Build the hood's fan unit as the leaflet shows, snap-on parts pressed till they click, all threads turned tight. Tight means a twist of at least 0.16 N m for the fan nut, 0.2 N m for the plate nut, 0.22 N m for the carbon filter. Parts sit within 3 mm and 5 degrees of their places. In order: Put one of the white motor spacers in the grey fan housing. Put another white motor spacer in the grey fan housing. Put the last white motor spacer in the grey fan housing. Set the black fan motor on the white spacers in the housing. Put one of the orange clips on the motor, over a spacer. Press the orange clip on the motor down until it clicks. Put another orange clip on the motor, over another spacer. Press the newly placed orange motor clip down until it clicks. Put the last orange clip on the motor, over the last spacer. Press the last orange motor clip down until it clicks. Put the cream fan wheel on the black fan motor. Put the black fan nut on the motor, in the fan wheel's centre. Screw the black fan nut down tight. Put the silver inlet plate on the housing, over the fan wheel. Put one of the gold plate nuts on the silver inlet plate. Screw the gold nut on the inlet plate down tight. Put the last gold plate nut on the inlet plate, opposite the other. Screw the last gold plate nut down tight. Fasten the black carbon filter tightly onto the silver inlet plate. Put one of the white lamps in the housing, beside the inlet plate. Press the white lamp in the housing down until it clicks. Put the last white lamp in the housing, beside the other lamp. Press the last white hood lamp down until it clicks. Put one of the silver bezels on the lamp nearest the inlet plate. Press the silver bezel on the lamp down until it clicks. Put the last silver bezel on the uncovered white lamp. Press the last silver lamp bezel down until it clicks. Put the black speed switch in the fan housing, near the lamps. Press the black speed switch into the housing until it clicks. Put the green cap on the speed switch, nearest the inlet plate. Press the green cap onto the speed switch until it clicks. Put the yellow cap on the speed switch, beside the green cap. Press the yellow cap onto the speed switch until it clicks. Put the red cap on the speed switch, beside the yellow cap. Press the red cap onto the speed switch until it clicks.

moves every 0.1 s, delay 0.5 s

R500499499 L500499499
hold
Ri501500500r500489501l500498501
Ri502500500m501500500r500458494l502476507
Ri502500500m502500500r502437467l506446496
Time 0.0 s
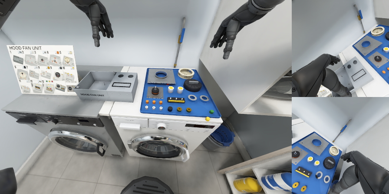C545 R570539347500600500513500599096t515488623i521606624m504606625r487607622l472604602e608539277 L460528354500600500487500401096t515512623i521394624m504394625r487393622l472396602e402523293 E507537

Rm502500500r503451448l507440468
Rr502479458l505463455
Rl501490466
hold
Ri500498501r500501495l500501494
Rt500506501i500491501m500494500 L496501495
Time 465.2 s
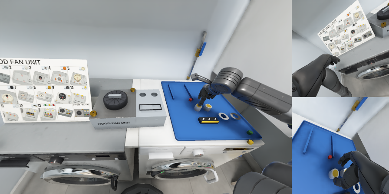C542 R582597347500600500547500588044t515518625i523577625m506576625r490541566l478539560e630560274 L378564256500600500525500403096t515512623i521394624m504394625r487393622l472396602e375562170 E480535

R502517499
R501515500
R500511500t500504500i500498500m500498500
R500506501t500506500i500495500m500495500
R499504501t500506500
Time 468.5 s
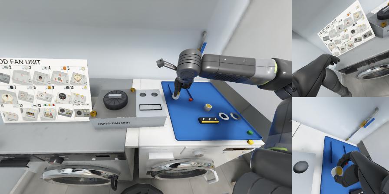C542 R540583350500600500547500588029t515526625i524568625m507570625r490543556l478542551e601531305 L378564256500600500525500403096t515512623i521394624m504394625r487393622l472396602e375562170 E480535

R459490503
R471497502500500500500
R481507501
R489514501
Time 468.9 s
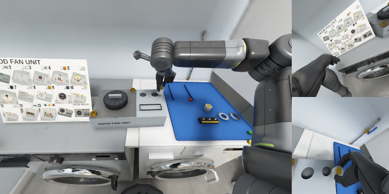C542 R518577352500600500547500588029t516526625i524568625m507570625r490543556l478542551e580522312 L378565256500600500525500403096t515512623i521394624m504394625r487393622l472396602e375562170 E480535

R495517500
R499516500
R501513500
R502509500
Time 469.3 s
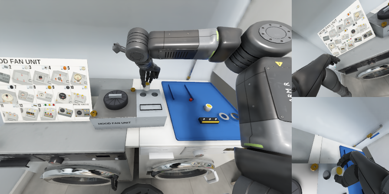C542 R502575353501600500547500588029t516526625i524568625m507570625r490543556l478542551e567520315 L378565256500600500525500403096t515512623i521394624m504394625r487393622l472396602e375562170 E480535

R502505499
R501502499
R501501500
hold
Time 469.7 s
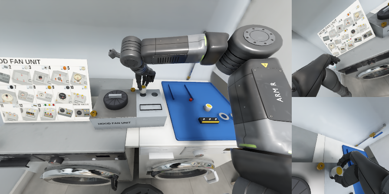C542 R500581353501600500547500588029t516526625i524568625m507570625r490543556l478542551e565523317 L378564256500600500525500403096t515512623i521394624m504394625r487393622l472396602e375562170 E480535

hold
hold
hold
hold
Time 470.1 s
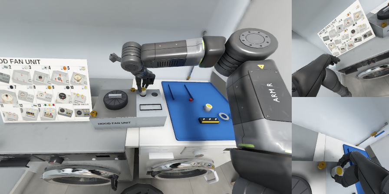C542 R500583353500600500547500588029t516526625i524568625m507570625r490543556l478542551e565524317 L378564256500600500525500403096t515512623i521394624m504394625r487393622l472396602e375562170 E480535

hold
R503498499e501496498
hold
Rt500509498i499496499m500494498
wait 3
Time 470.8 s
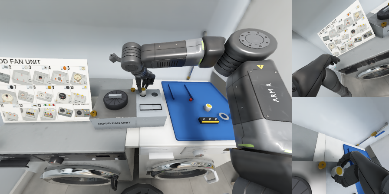C542 R500583353501600500547500588029t516526625i524568625m507570625r490543556l478542551e565524317 L378565256500600500525500403096t515512623i521394624m504394625r487393622l472396602e375562170 E480535

hold
hold
hold
hold
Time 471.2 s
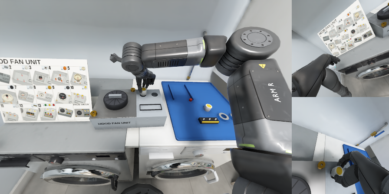C542 R500583353500600500547500588029t515525625i524568625m507570625r490543556l478542551e566523317 L378565256500600500525500403096t515512623i521394624m504394625r487393622l472396602e375562170 E480535

R501501498
R501502497
R501504497
R501504499
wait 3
R501503500t500511498m499494498
R501508500t501517495i499493498m499491496
